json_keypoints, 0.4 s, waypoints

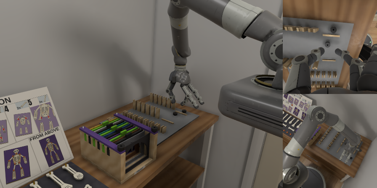R 576 -186 96, -3 -1 -100, -98 -19 4, 33, tips 0 -29 176, 30 124 157, 0 27 178, -30 122 159. Base. Camera -159 740 559, 70 -62 -35, -65 -76 4
{"arm": {"points": [579.9, -184.7, 216.4, 601.8, -180.9, 95.5, 549.7, -190.9, 97.4], "thumb": [0.0, -29.5, 176.0], "index": [30.3, 124.4, 156.9], "middle": [0.0, 26.9, 178.0], "ring": [-30.3, 122.2, 159.3]}, "base": [0.0, 0.0, 0.000]}

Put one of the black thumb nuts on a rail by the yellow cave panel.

{"arm": {"points": [585.0, -178.5, 150.3, 606.7, -174.6, 29.5, 555.0, -185.0, 31.3], "thumb": [0.0, -29.2, 175.9], "index": [30.3, 124.3, 157.3], "middle": [0.0, 26.4, 178.0], "ring": [-30.3, 125.5, 156.0]}, "base": [-0.1, 0.0, 0.000]}
